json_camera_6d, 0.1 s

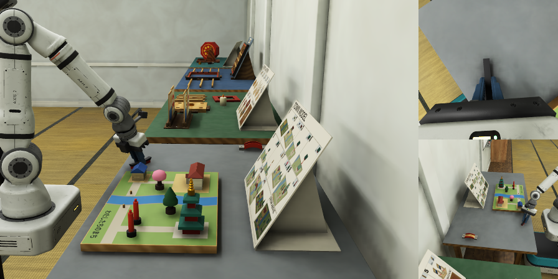R -242 77 1470, 23 77 59, 84 15 -53, 13. Base. Camera 495, 0 -96 -28
{"arm": {"position": [-0.242, 0.077, 1.470], "rotation": [0.494, -0.616, 0.614, 0.838, 0.147, -0.526], "gripper": 0.013}, "base": [0.000, 0.000, 0.000]}

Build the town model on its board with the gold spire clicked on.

{"arm": {"position": [-0.242, 0.065, 1.467], "rotation": [0.493, -0.616, 0.614, 0.838, 0.147, -0.526], "gripper": 0.000}, "base": [0.000, 0.000, 0.000]}
